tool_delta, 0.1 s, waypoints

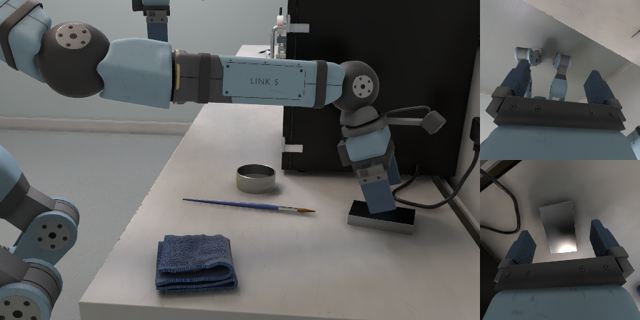R 231 319 721, 35 93 -13, -36 0 -93, 94. L -171 130 1067, 0 100 0, 16 0 -99, 94. Camera 377, 0 35 94, 100 -1 0

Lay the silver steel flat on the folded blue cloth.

R500501500500500499500 L500500500
